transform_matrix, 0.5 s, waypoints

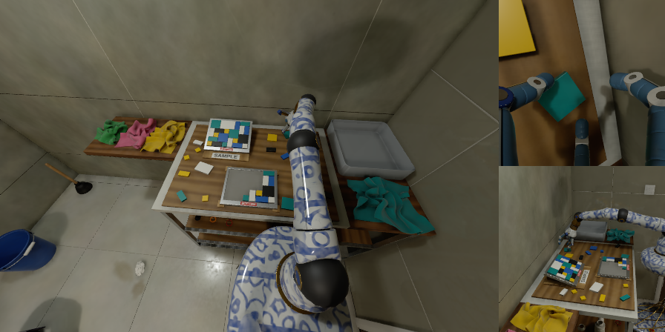R 807 9 62, 42 13 -90, 71 -66 23, 72, tips 0 -44 147, 38 22 147, -38 22 146. Base. Head 6 53. Camera 14 159 703, 60 6 -80, 11 -99 0
matrix: 0.567 0.710 0.418 0.807 0.735 -0.665 0.131 0.009 0.371 0.233 -0.899 0.062; gripper: 0.072; thumb: 0.000 -0.044 0.147; index: 0.038 0.022 0.147; middle: -0.038 0.022 0.146
base: 0.000 0.000 0.000
head: 0.105 0.922

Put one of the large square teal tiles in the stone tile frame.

matrix: 0.567 0.709 0.419 0.806 0.735 -0.665 0.131 0.008 0.371 0.234 -0.899 0.036
